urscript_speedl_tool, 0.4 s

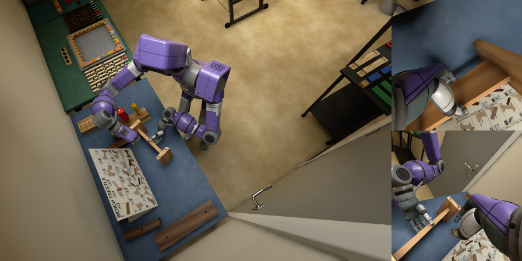R -397 1055 370, 0 100 0, 89 0 -46, 7, tips 15 31 124, 16 62 125, 7 43 74, -10 40 66. L -351 1220 402, -70 1 -72, -1 -100 0, 63, tips 15 -9 124, 21 -87 125, 4 -88 126, -13 -88 121. Base. Camera 2111, -6 93 36, 100 6 0

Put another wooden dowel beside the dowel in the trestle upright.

speedl(in_tool([0.022, -0.238, 0.024, 0.01, 0.00, 0.33]), a=5) # right
rq_move(236) # right
set_thumb([0.000, 0.000, 0.000]) # right
set_index([0.000, 0.000, 0.000]) # right
set_middle([0.000, 0.000, 0.000]) # right
set_ring([0.000, 0.000, 0.000]) # right
speedl(in_tool([0.000, 0.000, 0.000, 0.00, 0.00, 0.00]), a=5) # left
rq_move(127) # left
set_thumb([0.000, 0.000, 0.000]) # left
set_index([0.000, 0.000, 0.000]) # left
set_middle([0.000, 0.000, 0.000]) # left
set_ring([0.000, 0.000, 0.000]) # left
set_base([0.000, 0.000, 0.000])
